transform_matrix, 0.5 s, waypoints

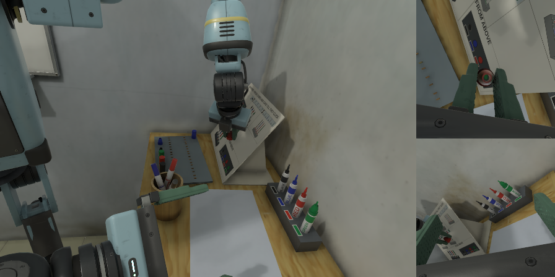R 421 332 244, 7 99 -10, 75 -12 -65, 110. L 117 645 174, -26 42 -87, 86 52 -1, 19. Base. Camera 563 194 503, -68 55 -49, 58 81 11
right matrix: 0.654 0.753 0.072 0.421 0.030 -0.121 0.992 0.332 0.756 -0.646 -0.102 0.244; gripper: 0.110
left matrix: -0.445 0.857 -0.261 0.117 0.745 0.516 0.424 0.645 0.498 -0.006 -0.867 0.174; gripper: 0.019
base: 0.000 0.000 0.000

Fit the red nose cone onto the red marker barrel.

right matrix: 0.654 0.753 0.072 0.421 0.031 -0.121 0.992 0.332 0.756 -0.646 -0.103 0.244
left matrix: 0.046 0.999 0.029 0.270 0.865 -0.054 0.498 0.672 0.499 0.002 -0.866 0.185; gripper: 0.000
